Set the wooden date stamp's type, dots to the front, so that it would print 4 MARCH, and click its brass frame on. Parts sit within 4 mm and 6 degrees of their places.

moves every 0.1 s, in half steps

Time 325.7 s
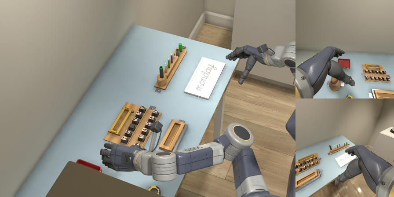C550 R560826553438577489475494597096t515488623i521606624m504606625r487607622l472604602e639855533 L465813462494577564599513494096t515512623i521394624m504394625r487393622l472396602e549813464

R501498498 L502500497
B504500500
L499498497 B512500500
B519500500
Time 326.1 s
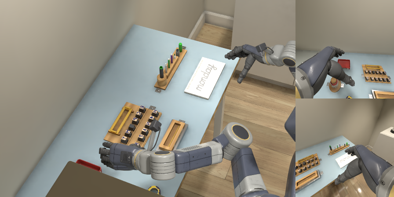C550 R558825554437577489475494597096t515488623i521606624m504606625r487607622l472604602e637855534 L463813463494577564599513494096t515512623i521394624m504394625r487393622l472396602e547813466

B518500500
R497500498
hold
R513492489
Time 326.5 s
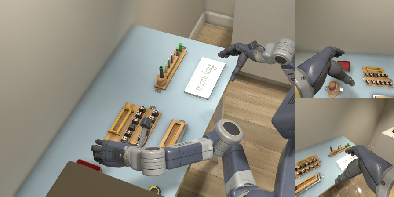C550 R554826556438577489475494597096t515488623i521606624m504606625r487607622l472604602e633855536 L459813466494577563599513493096t515512623i521394624m504394625r487393622l472396602e543813468

hold
hold
hold
hold
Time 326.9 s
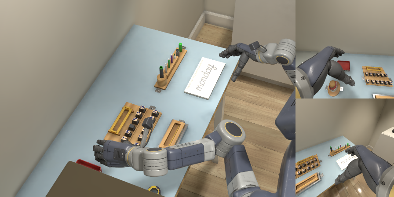C550 R554826556438577489475494597096t515488623i521606624m504606625r487607622l472604602e633855536 L459813466495577563599512493096t515512623i521394624m504394625r487393622l472396602e543813468

hold
hold
hold
hold
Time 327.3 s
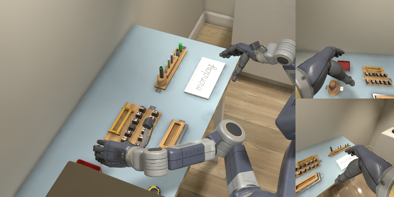C550 R555826556437577489475494597096t515488623i521606624m504606625r487607622l472604602e633855536 L459813466494577564599513494096t515512623i521394624m504394625r487393622l472396602e543813468

Ri499500500m500490500r500497501
Ri497500500m500466493r500476499l501488505
Ri495500500m501446471r501442481l505457504
Ri495500500m502452457r502441455l507438480
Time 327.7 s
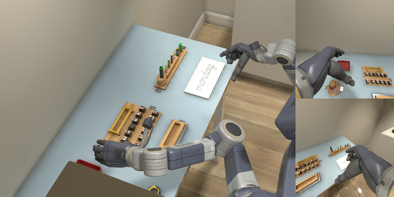C550 R554826556438577489475494597079t515488623i517605624m505558606r488560612l475573609e633855536 L459813466494577564599513493096t515512623i521394624m504394625r487393622l472396602e543813468

Rm501475463r503465451l505452456
Rr501491469l502481460
Rm501498493r501499489l500500479
Rm501500495l501500495
